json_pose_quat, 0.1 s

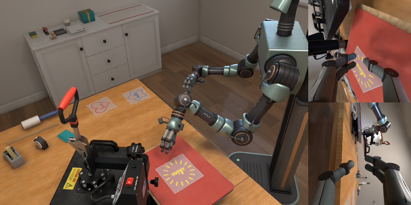R 520 -123 87, 21 98 0, 0 0 100, 24, tips 0 -21 145, 12 20 147, -12 20 146. L 528 452 162, 21 76 -62, -17 -59 -79, 16, tips 0 17 145, 12 -16 146, -12 -16 147. Camera 322 1244 1062, 23 -76 -61, -97 -23 -8
{"right": {"position": [0.520, -0.123, 0.087], "rotation": [0.072, 0.075, 0.704, 0.703], "gripper": 0.024, "thumb": [0.000, -0.021, 0.145], "index": [0.012, 0.020, 0.147], "middle": [-0.012, 0.020, 0.146]}, "left": {"position": [0.528, 0.452, 0.162], "rotation": [0.435, -0.890, 0.125, -0.056], "gripper": 0.016, "thumb": [0.000, 0.017, 0.145], "index": [0.012, -0.016, 0.146], "middle": [-0.012, -0.016, 0.147]}}

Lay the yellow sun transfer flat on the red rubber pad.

{"right": {"index": [0.012, 0.020, 0.146]}, "left": {"position": [0.540, 0.420, 0.185], "rotation": [0.426, -0.876, 0.204, -0.099], "gripper": 0.021, "thumb": [0.000, 0.021, 0.145], "index": [0.012, -0.020, 0.146], "middle": [-0.012, -0.020, 0.147]}}
